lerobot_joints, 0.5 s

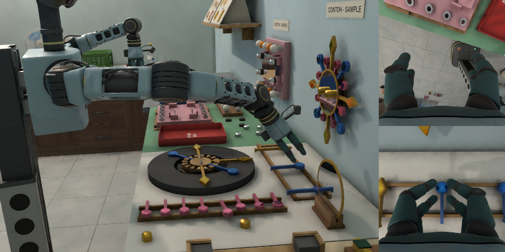R joints 95 38 -115 64 -106 47 -36, 706 -335 63, 55 -16 -82, -28 -96 0, 17, tips 19 -16 131, 19 17 131, -19 17 131, -19 -17 131. L joints 152 84 -132 112 103 -106 118, 382 394 227, 0 0 -100, 0 -100 0, 112, tips 19 66 131, 19 -66 131, -19 -66 131, -19 66 131. Torso joints 710. Base. Camera 53 -1240 488, 31 90 -29, 94 -34 -4
{"right_j1.pos": 94.7, "right_j2.pos": 38.3, "right_j3.pos": -114.6, "right_j4.pos": 63.5, "right_j5.pos": -105.5, "right_j6.pos": 47.3, "right_j7.pos": -36.4, "right_grip.pos": 15, "right_thumb_x.pos": 18.6, "right_thumb_y.pos": -16.4, "right_thumb_z.pos": 130.8, "right_index_x.pos": 18.6, "right_index_y.pos": 16.5, "right_index_z.pos": 131.1, "right_middle_x.pos": -18.6, "right_middle_y.pos": 17.0, "right_middle_z.pos": 131.1, "right_ring_x.pos": -18.6, "right_ring_y.pos": -16.7, "right_ring_z.pos": 131.2, "left_j1.pos": 152.1, "left_j2.pos": 84.0, "left_j3.pos": -132.0, "left_j4.pos": 112.5, "left_j5.pos": 103.0, "left_j6.pos": -106.1, "left_j7.pos": 118.0, "left_grip.pos": 100, "left_thumb_x.pos": 18.6, "left_thumb_y.pos": 66.1, "left_thumb_z.pos": 131.0, "left_index_x.pos": 18.6, "left_index_y.pos": -66.1, "left_index_z.pos": 131.0, "left_middle_x.pos": -18.6, "left_middle_y.pos": -66.1, "left_middle_z.pos": 131.0, "left_ring_x.pos": -18.6, "left_ring_y.pos": 66.1, "left_ring_z.pos": 131.0, "t1.pos": 710.3, "forward.pos": 0.0, "left.pos": 0.0, "turn_left.pos": 0.0}

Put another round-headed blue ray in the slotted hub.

{"right_j1.pos": 92.3, "right_j2.pos": 37.4, "right_j3.pos": -115.0, "right_j4.pos": 62.0, "right_j5.pos": -106.6, "right_j6.pos": 45.2, "right_j7.pos": -35.4, "right_grip.pos": 14, "right_thumb_x.pos": 18.6, "right_thumb_y.pos": -14.4, "right_thumb_z.pos": 130.8, "right_index_x.pos": 18.6, "right_index_y.pos": 14.0, "right_index_z.pos": 131.0, "right_middle_x.pos": -18.6, "right_middle_y.pos": 14.4, "right_middle_z.pos": 131.2, "right_ring_x.pos": -18.6, "right_ring_y.pos": -14.1, "right_ring_z.pos": 131.2, "left_j1.pos": 152.0, "left_j2.pos": 83.9, "left_j3.pos": -132.0, "left_j4.pos": 112.4, "left_j5.pos": 103.0, "left_j6.pos": -106.1, "left_j7.pos": 118.0, "left_grip.pos": 100, "left_thumb_x.pos": 18.6, "left_thumb_y.pos": 66.1, "left_thumb_z.pos": 131.0, "left_index_x.pos": 18.6, "left_index_y.pos": -66.1, "left_index_z.pos": 131.0, "left_middle_x.pos": -18.6, "left_middle_y.pos": -66.1, "left_middle_z.pos": 131.0, "left_ring_x.pos": -18.6, "left_ring_y.pos": 66.1, "left_ring_z.pos": 131.0, "t1.pos": 710.3, "forward.pos": 0.0, "left.pos": 0.0, "turn_left.pos": 0.0}
